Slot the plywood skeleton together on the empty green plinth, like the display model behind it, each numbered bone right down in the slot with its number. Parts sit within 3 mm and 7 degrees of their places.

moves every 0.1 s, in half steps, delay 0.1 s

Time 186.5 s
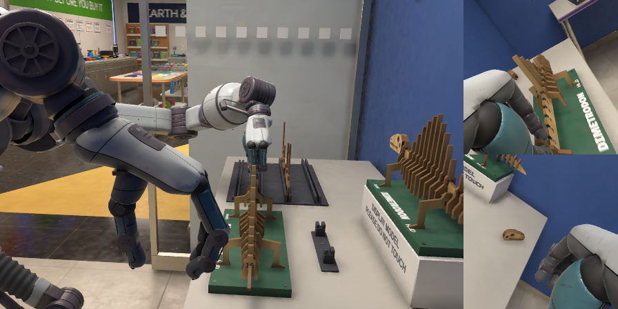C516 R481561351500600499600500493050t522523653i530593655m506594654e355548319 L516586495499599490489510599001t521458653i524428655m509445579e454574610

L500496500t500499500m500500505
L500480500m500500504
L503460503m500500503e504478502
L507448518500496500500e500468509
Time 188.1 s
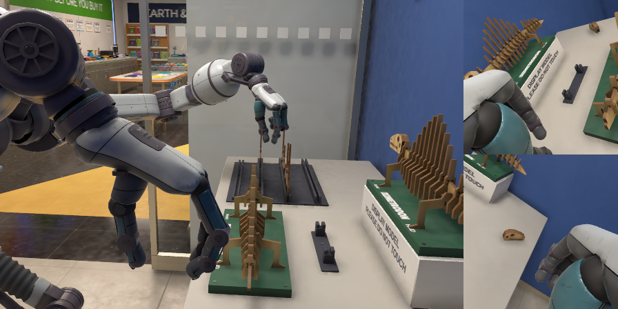C516 R481561351500600499600500493050t522523653i530593655m506594654e355548319 L531569541504600492432509573003t521459653i524425655m509446593e435561634

L528502586503462499500e466488529
L528504586503462499500e470492524
L529504584503462499500e471494522
L528506586503462499500e474492519
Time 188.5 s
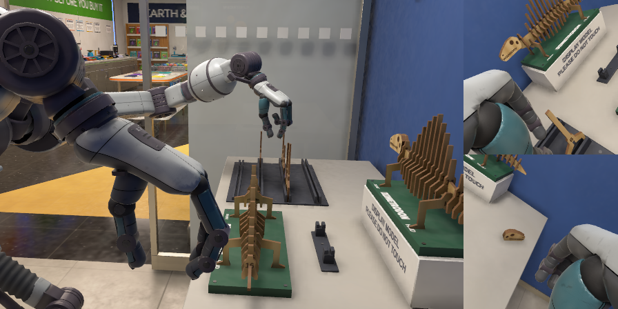C516 R481561351500600499600500493050t522523653i530593655m506594654e355548319 L536569559505600494415508552003t521459653i524425655m509446593e428559640

L527508584503464499500
L527510584502464501500
L529514584502462501500
L529518584503462499500
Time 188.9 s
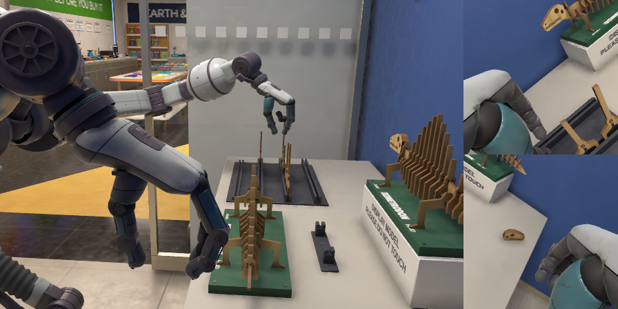C516 R481561351500600499600500493050t522523653i530593655m506594654e355548319 L543571580506600496403507523003t521459653i524425655m509446593e423558643

L527524584503462499500
L526532581503464499500e488500508
L525540577502468501500
L521550562502476501500
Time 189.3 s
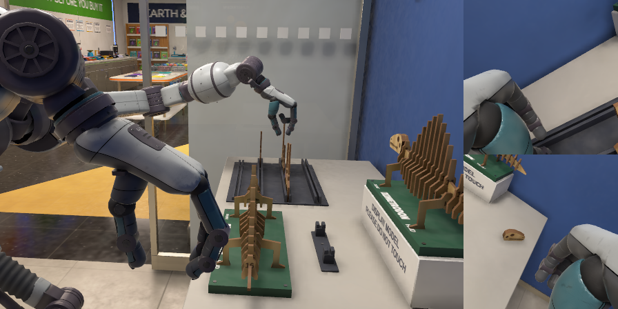C516 R481561351500600499600500493050t522523653i530593655m506594654e355548319 L549577599506600498400506496003t521459653i524425655m509446593e421559645

L516562544503484499500
L507556523
L503542508
L500532500
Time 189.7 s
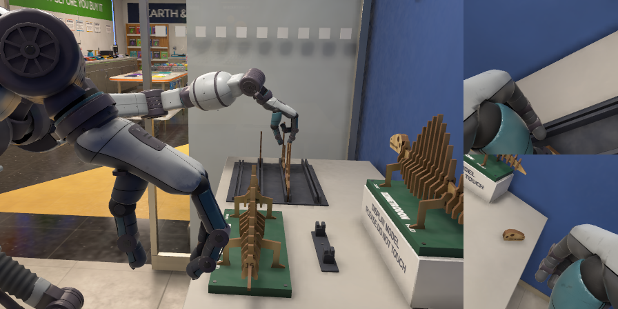C516 R481561351500600499600500493050t522523653i530593655m506594654e355549319 L552587607506600500401506486003t521459653i524425655m509446593e419562646

L499528497
L498518499
L500508500
hold
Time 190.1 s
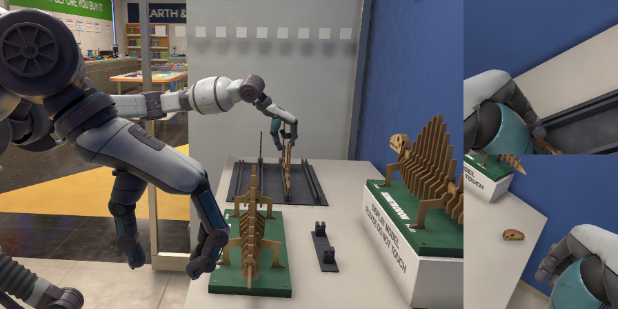C516 R481561351500600499600500493050t522523653i530593655m506594654e355548319 L552593607507600500401507486003t521459653i524425655m509446593e418563646

hold
Lt500499500
Lt500496500i500504500
hold
Lt500496500
Lt500496500i500504500
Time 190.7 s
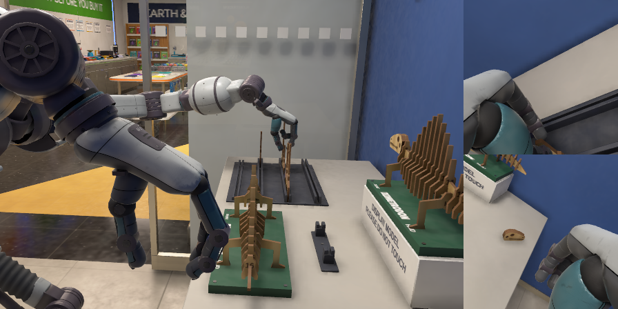C516 R481561351500600499600500493050t522523653i530593655m506594654e355548319 L552593607507600500401507486001t521457653i524427655m509446593e418563646

Lt500496500i500504500
Lt500496500
Lt500499499i500501499
Lt501495498i501505498m500500498
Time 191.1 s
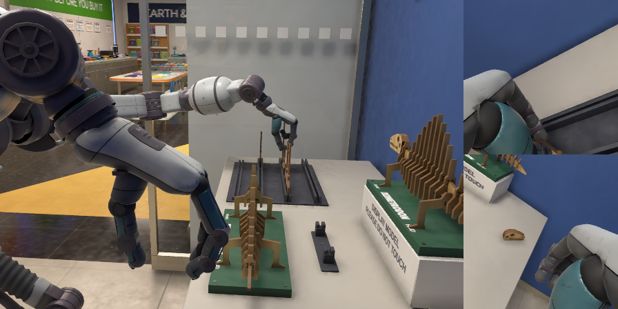C516 R481561351500600499600500493050t522523653i530593655m506594654e355548319 L552593607507600500401507486000t521453654i524430655m509446593e418563646

Lt501493497i501508497m500501496
hold
L500498500i501507498m500500496
L500494500m500500496
L500488500m500500496
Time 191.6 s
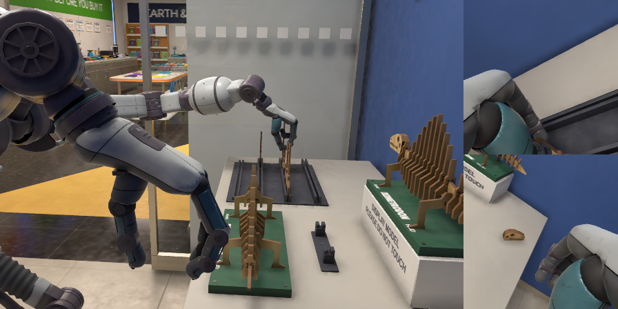C516 R481561351500600499600500493050t522523653i530593655m506594654e355548319 L552593607507600500401507486000t521453653i525431654m509446589e418563646

L498484499m500500496
L498476499e504484500
L499468497m500500496
L495454487500502500500
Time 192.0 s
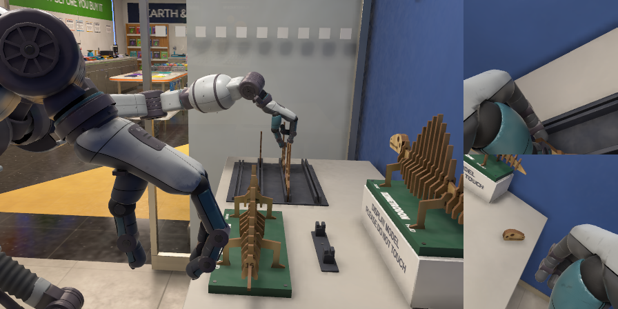C516 R481561351500600499600500493050t522523653i530593655m506594654e355549319 L552589607507600500401507486000t521453653i525431655m509446584e418562646

L490448467500506500500m500500497
L484444443500516500500m500499498
L477448422499524502500
L472452414499530502500
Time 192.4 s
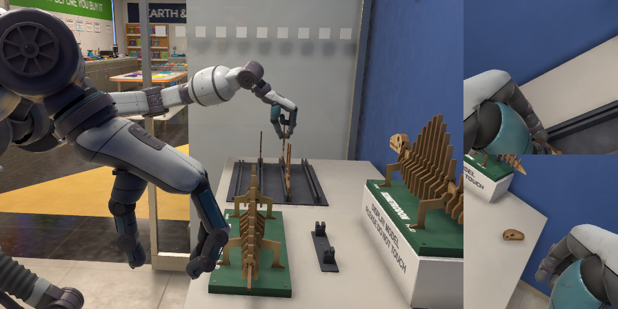C516 R481561351500600499600500493050t522523653i530593655m506594654e355549319 L550579600507600500401507492000t521453652i525431655m509446580e420559645

L472458409500536500500m500499499e512488492
L472464409498536499500
L472466409497536501500
L473470407497536501500
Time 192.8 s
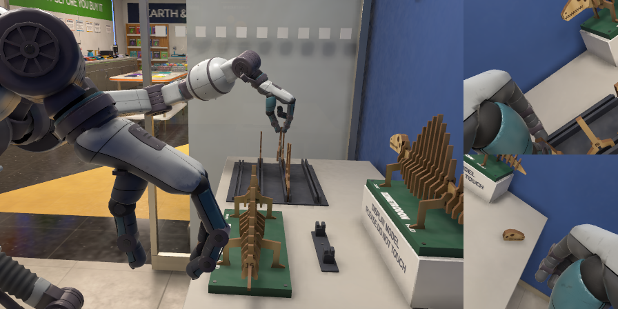C516 R481561351500600499600500493050t522523653i530593655m506594654e355548319 L544569580507600498402508516000t521453652i525431655m509444579e423557643

L474470406497538501500
L472472405497538501500e528492480
L472472405497536501500
L471474407497536501500
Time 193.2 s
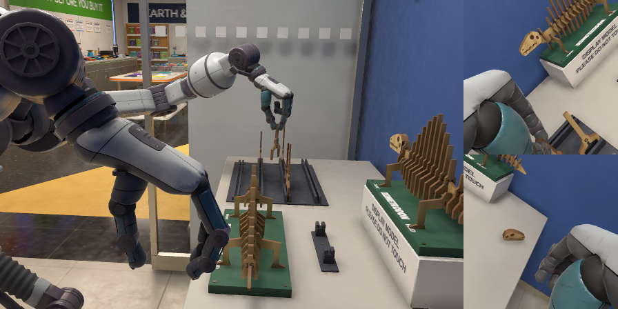C516 R481561351500600499600500493050t522523653i530593655m506594654e355549319 L537563560507600496410508542000t521453652i525431655m509444579e429556639

L472474405497536501500
L472474405498536499500
L472474405498536499500e541496461
L471474407497536501500e542490459
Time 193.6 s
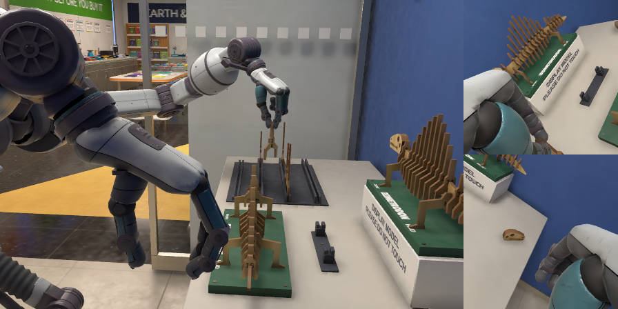C516 R481561351500600499600500493050t522523653i530593655m506594654e355549319 L532558542506600494422508562000t521453652i525431655m509444579e438556632

L471474407497536501500
L472476405497536501500
L472476405498536499500
L472484405498536499500e545494443
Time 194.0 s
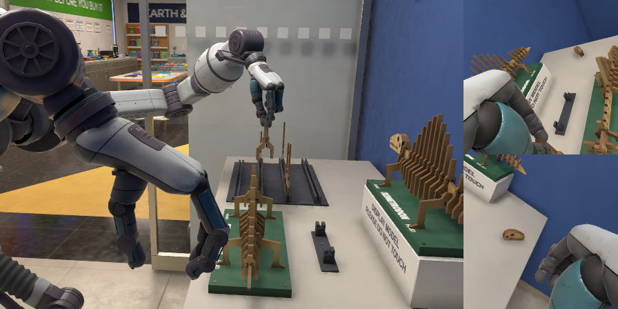C516 R481561351500600499600500493050t522523653i530593655m506594654e355549319 L525551519504600491444510582000t521453652i525431655m509444579e447555622

L472490405499536502500
L472502409499534502500
L476520415498532499500
L483544438498528499500
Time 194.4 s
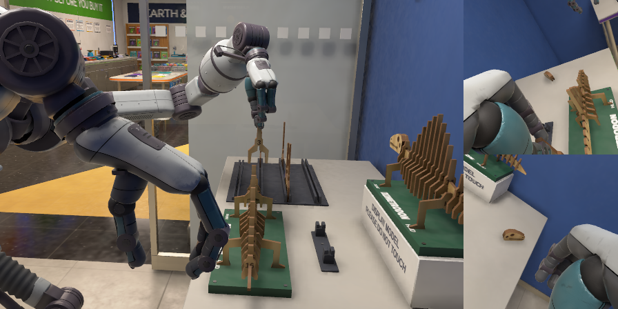C516 R481561351500600499600500493050t522523653i530593655m506594654e355548319 L518549499501599490468510594000t521453652i525431655m509444579e457554609

L489562465497524501500e511534479
L495576487497518501500e499540497
L499582497498514499500
L500564500500508500500
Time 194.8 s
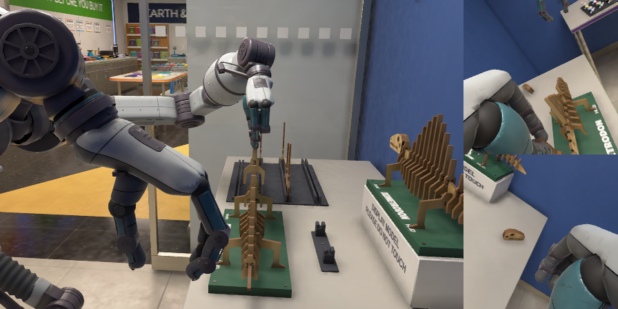C516 R481561351500600499600500493050t522523653i530593655m506594654e355549319 L516561489500599489486511598000t521453652i525431655m509444579e460562604

L500542500
L500520500
L500508500
hold
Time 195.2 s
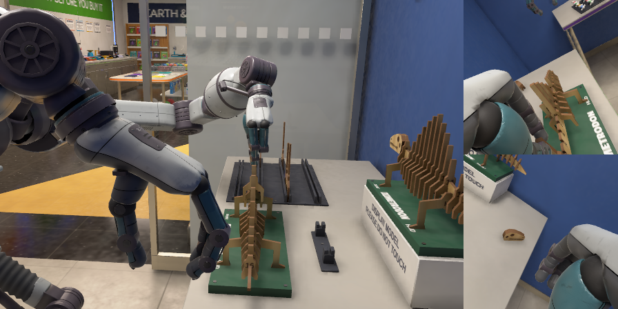C516 R481561351500600499600500493050t522523653i530593655m506594654e355548319 L516572489499599489489511599000t521453652i525431655m509444579e459568604

hold
L499504502498498499500
L500508504498496499500
L500510504
L499508502
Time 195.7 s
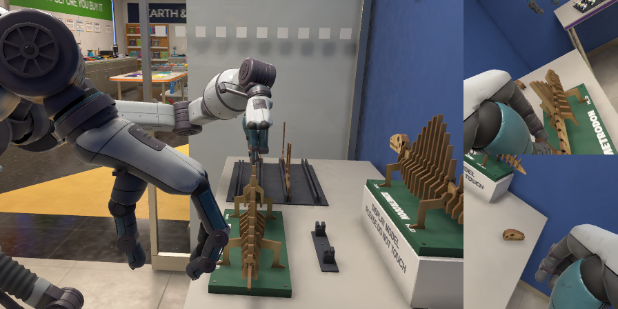C516 R481561351500600499600500493050t522523653i530593655m506594654e355548319 L516573490500599488488512599000t521453652i525431655m509444579e458569605

L500510500
L500514500
L500518500
L500518500
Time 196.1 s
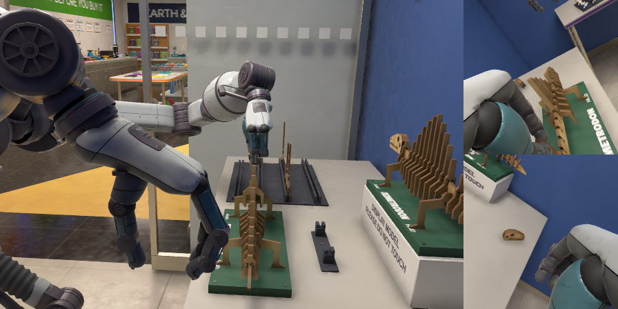C516 R481561351500600499600500493050t522523653i530593655m506594654e355548319 L516575490500599488487512599000t521453652i525431655m509444579e457570606

L500518500
L500516500
L500512500
L500508500
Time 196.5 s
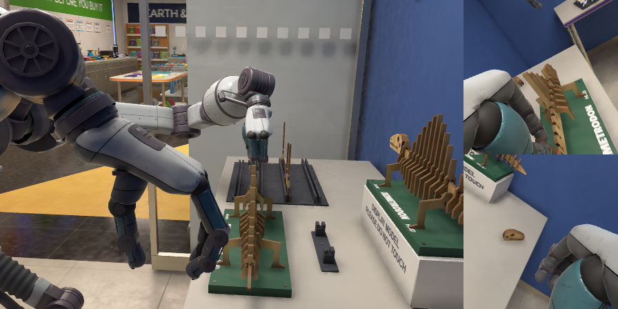C516 R481561351500600499600500493050t522523653i530593655m506594654e355548319 L516579490500599488487512598000t521453652i525431655m509444579e457572606

hold
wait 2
Lt501495499i501505498
Lt500498500i500502500
Lt500501500i500499500
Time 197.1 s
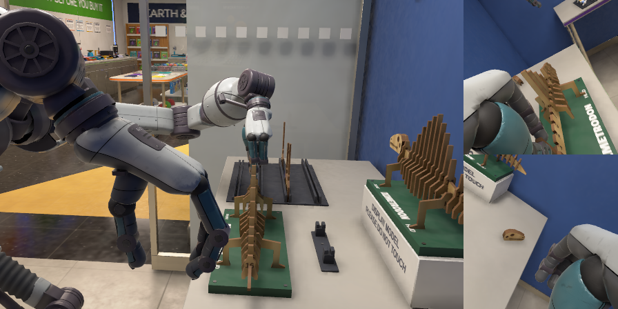C516 R481561351500600499600500493050t522523653i530593655m506594654e355548319 L516580490500599488487512598000t521453653i525431654m509444579e456573606

hold
Lt500501500i500499500
Lt500501500i500499500
Lt500503500i499497500
hold
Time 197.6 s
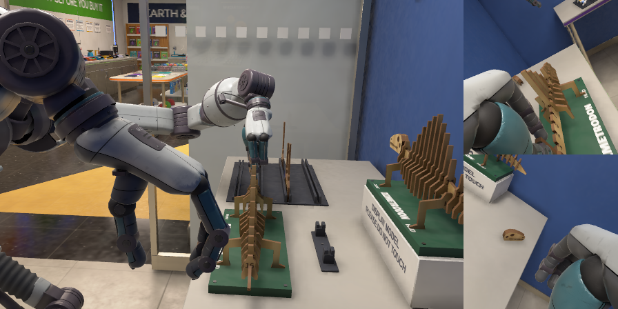C516 R481561351500600499600500493050t522523653i530593655m506594654e355548319 L516580490500599488487512598000t521455653i524429655m509444579e456573606

Li499497500m500500502
Lt501502500i500498500m500501506
L500498500i500498500m500503507
L500480500t500502500m500501508e504480500
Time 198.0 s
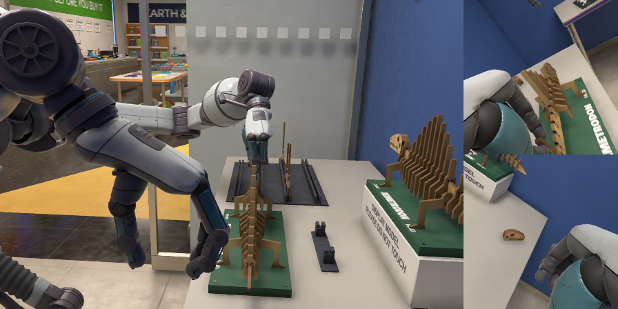C516 R481561351500600499600500493050t522523653i530593655m506594654e355548319 L516580490500599488487512598002t521458653i524426655m509445583e456573606

L500460504m500499505
L503448523500496500500m499499505
L506452546500492500500
L508462576500482500500m500500503
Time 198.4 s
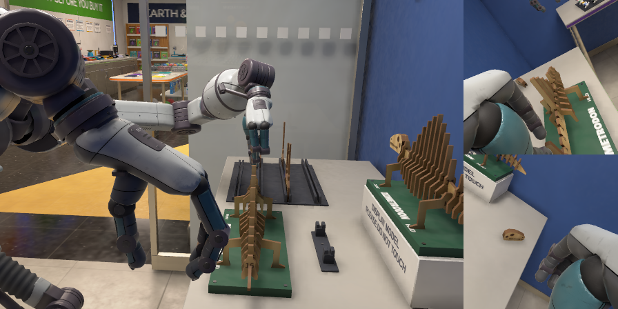C516 R481561351500600499600500493050t522523653i530593655m506594654e355549319 L516572493500599488485512598003t521459653i524425655m509446590e457568607

L509476600502474501500m500500502
L510488611502466501500m500500502e442486577
L511496610500464500500e435486579
L512500608500462500500e433488573
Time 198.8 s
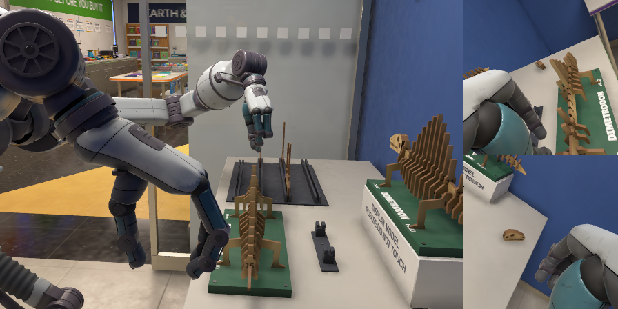C516 R481561351500600499600500493050t522523653i530593655m506594654e355549319 L518567514502599489465511593003t521459653i524425655m508446593e448565620

L510504607502462501500e434490567
L511506610501462503500e433488563
L511506610501464503500
L511506610502462501500
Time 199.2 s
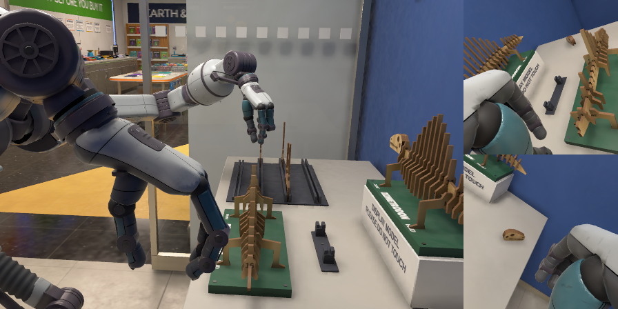C516 R481561351500600500600500493050t522523653i530593655m506594654e355549319 L521568538504599490440510580003t521459653i524425655m508446593e433563635

L512508608502462501500
L512508608502462501500
L512508608502462501500e439484539
L512506608503462499500
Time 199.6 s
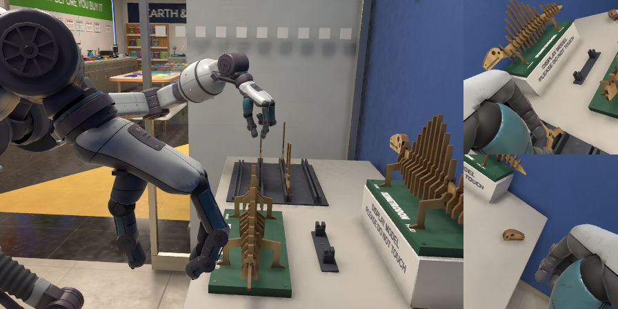C516 R481561351500600499600500493050t522523653i530593655m506594654e355549319 L523570562505600492420509559003t521459653i524425655m508446593e420561645

L509506609503462499500
L510508607502464501500
L512508608502464501500
L514510609504462502500
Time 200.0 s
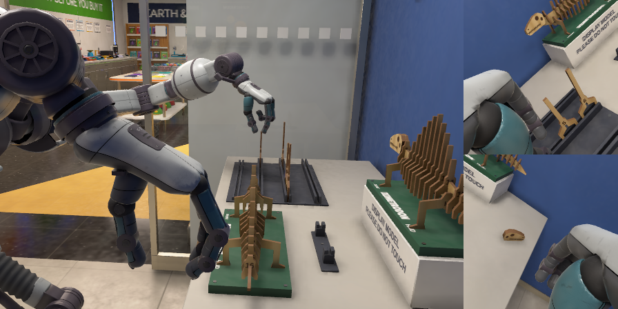C516 R481561351500600499600500493050t522523653i530593655m506594654e355549319 L525571582507600494408508538003t521459653i524425655m508446593e408559652

L512512608504462502500e468488514
L512512608502462501500e468490514
L511512610503462499500e468492512
L512514608504464500500e476494509
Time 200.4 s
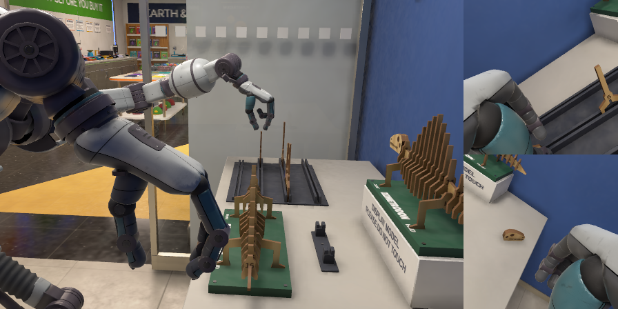C516 R481561351500600499600500493050t522523653i530593655m506594654e355549319 L528573609506600497401507508003t521459653i524425655m508446593e400557656

L513516606504468500500
L513522595502478501500
L509526578502486501500
L505532548
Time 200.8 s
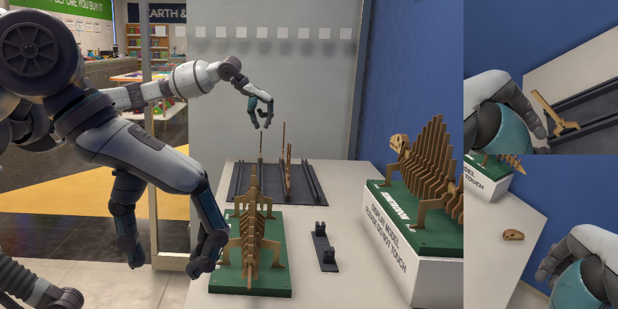C516 R481561351500600499600500493050t522523653i530593655m506594654e355549319 L531577629506600499401506489003t521459653i524425655m508446593e396556657

L503534519
L500532504
L500526500
L500518500
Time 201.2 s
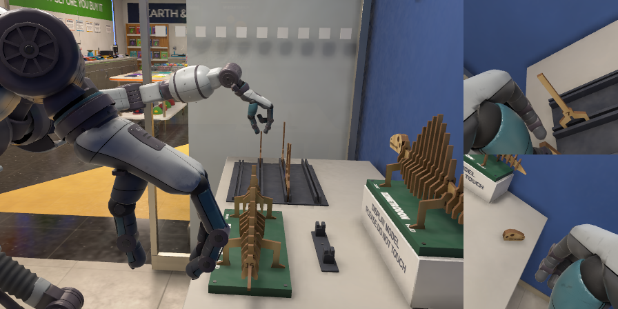C516 R481561351500600499600500493050t522523653i530593655m506594654e355549319 L531584635506600500401506486003t521459653i524425655m508446593e394557658

L501508498
hold
hold
L500500500
hold
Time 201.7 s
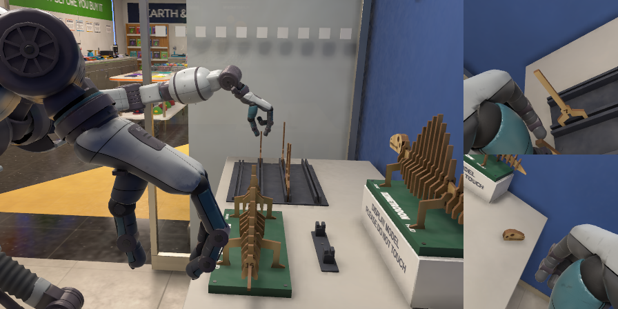C516 R481561351500600499600500493050t522523653i530593655m506594654e355549319 L531586635506600500401506486003t521459653i524425655m508446593e393557658

Li500501500
Lt500496500i500504500
L499500502
Li500505500
Lt500497500i501505500
Lt500497500i501505500
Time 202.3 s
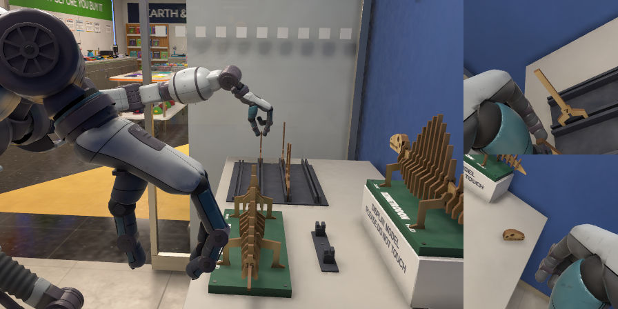C516 R481561351500600499600500493050t522523653i530593655m506594654e355549319 L531586635506600500401506486000t521455653i524429655m508446593e393557658

Li501505500
Lt500499500i500503499m500500499
Lt501495498i501506497m500500497
Lt501493498i501507497m500501496
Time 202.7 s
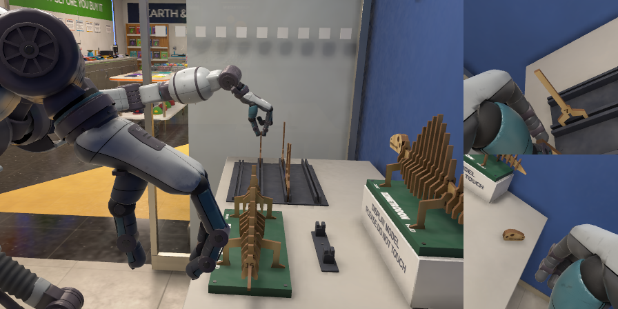C516 R481561351500600499600500493050t522523653i530593655m506594654e355549319 L531586635506600500401506486000t521455653i525432656m508446593e393557658

Lm500500496
L500498500t501492498i501508498m500500496
L500496500m500500496
L500488500m500500496
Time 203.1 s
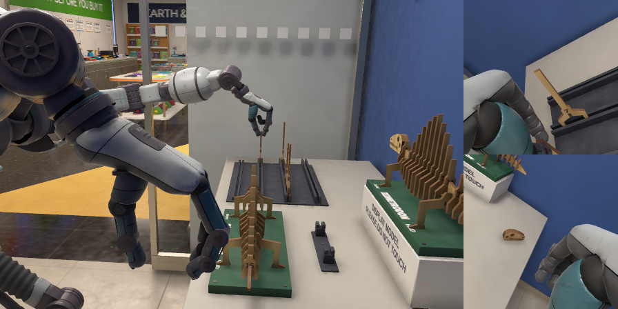C516 R481561351500600499600500493050t522523653i530593655m506594654e355549319 L531586636506600500401506486000t521454653i525432655m508446587e393557658

L500482500
L500474500m500500496
L500468496
L498458480500502500500m501500496
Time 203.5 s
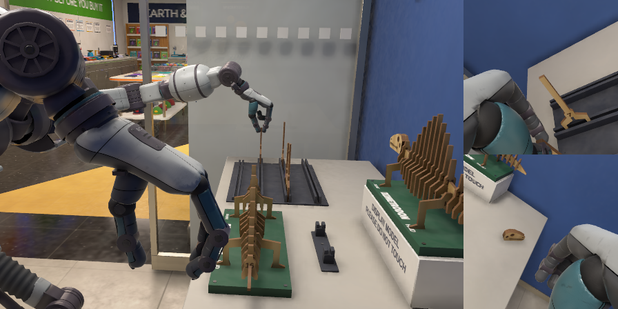C516 R481561351500600499600500493050t522523653i530593655m506594654e355549319 L531581636506600500401506486000t521454653i525433655m508446583e394557658

L496450459500506500500
L493446431500514500500m500499498e520490494
L489450410500522500500e523488493
L489454399500528500500
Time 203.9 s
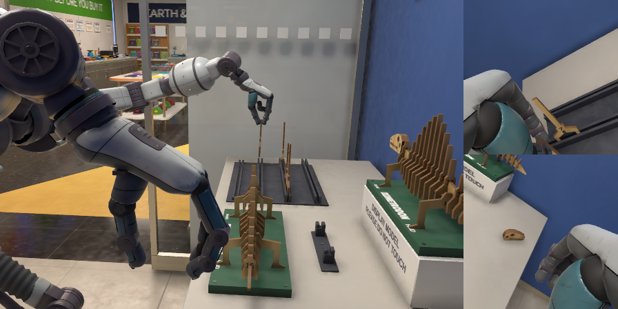C516 R481561351500600499600500493050t522523653i530593655m506594654e355549319 L530571624507600500400507493000t521454653i525433655m509445580e397556657

L490460398498532499500
L491464396497534501500
L489468395497536501500
L489470395497536501500
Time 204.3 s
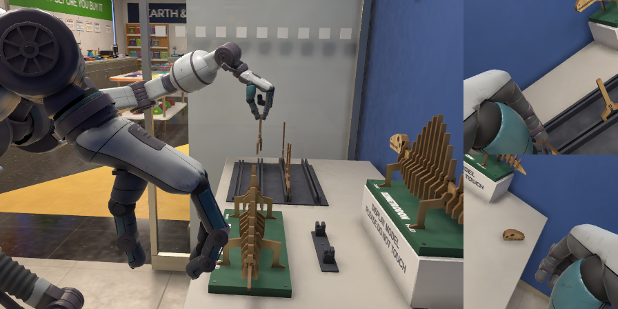C516 R481561351500600499600500493050t522523653i530593655m506594654e355549319 L528563605507600498401507514000t521454653i525433655m509445579e403555654

L489470395498534499500
L490470393498534499500e545496476
L490472393497534501500
L490472393497536501500
